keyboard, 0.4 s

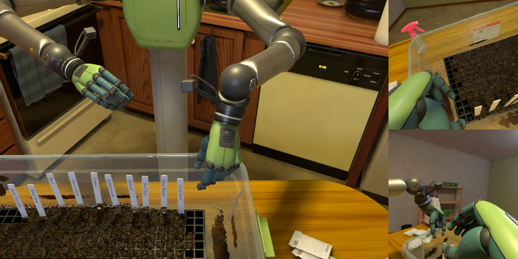R -158 452 704, 78 59 -20, 25 -60 -76, 24, tips 15 27 124, 21 67 126, 3 66 125, -13 67 122, -27 69 110. L 14 559 553, -37 92 15, -9 -19 98, 24, tips 15 -20 124, 15 -74 125, 7 -43 73, -10 -40 64, -21 -39 56. Camera 752, 0 61 79, 100 0 0

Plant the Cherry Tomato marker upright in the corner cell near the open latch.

L> d10 r26 s1 ring 0 0 2 little 0 0 1
